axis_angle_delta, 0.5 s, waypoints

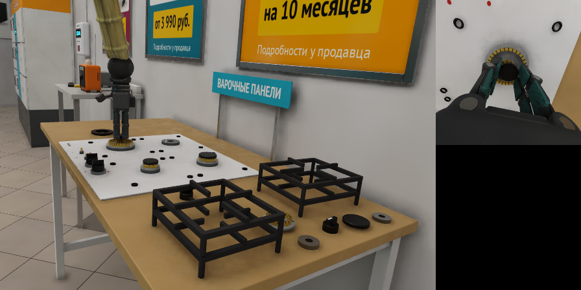R 656 -2 63, 0 0 -100, 43 90 0, 35. Base. Camera 69 -1113 344, 68 70 -24, 73 -68 7

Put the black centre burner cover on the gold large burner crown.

position: 0.0 -0.3 -0.6; rotation: -0.20 -0.98 0.06 0.2; gripper: 2.6
base: 0.0 0.0 -0.1
